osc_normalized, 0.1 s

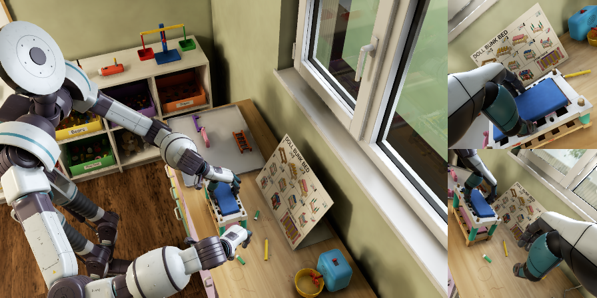R 777 -334 274, 8 13 -99, 56 81 15, 40, tips 22 28 153, 33 88 154, 9 88 154. L 708 -19 191, 1 1 -100, -93 -37 -1, 69, tips 21 -14 153, 34 -103 154, 9 -103 154. Base. Camera 843 -1106 1564, -8 70 -71, 100 6 -5

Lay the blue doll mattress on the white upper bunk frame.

[0.000, 0.000, 0.000, 0.000, 0.000, 0.000, 0.33, 0.000, 0.000, 0.000, 0.000, 0.000, 0.000, 0.000, 0.000, 0.000, 0.000, 0.000, 0.000, 0.000, 0.000, 0.000, 0.10, 0.000, 0.029, 0.003, 0.002, -0.015, 0.002, 0.000, -0.015, 0.002, 0.000, 0.000, 0.000]
